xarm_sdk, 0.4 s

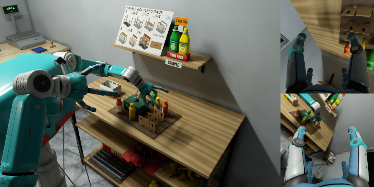R 373 -33 560, 31 83 -46, 94 -33 4, 126, tips 0 -73 123, 72 0 123, 0 72 123, -72 0 123. L 470 447 234, 64 22 -74, -70 -22 -68, 126, tips 0 73 123, 73 0 123, 0 -73 123, -73 0 123. Base. Camera 676 -564 905, -25 81 -52, 96 28 -1
right.set_servo_cartesian([372.8, -32.5, 559.6, 174.4, -62.7, 75.7])
right.set_gripper_position(850)
right.move_thumb(0.0, -72.6, 123.2)
right.move_index(72.4, 0.0, 123.3)
right.move_middle(0.0, 72.4, 123.3)
right.move_ring(-72.4, 0.0, 123.3)
left.set_servo_cartesian([469.5, 446.8, 234.1, -137.4, 0.8, -72.3])
left.set_gripper_position(850)
left.move_thumb(0.0, 72.7, 123.1)
left.move_index(72.8, 0.0, 123.1)
left.move_middle(0.0, -72.8, 123.1)
left.move_ring(-72.8, 0.0, 123.1)
base.move(0.0, 0.0, 0.0)

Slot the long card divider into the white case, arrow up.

right.set_servo_cartesian([372.9, -32.6, 559.6, 174.4, -62.7, 75.7])
left.set_servo_cartesian([462.9, 448.1, 226.0, -139.7, 1.3, -71.2])
base.move(0.1, 0.0, 0.0)
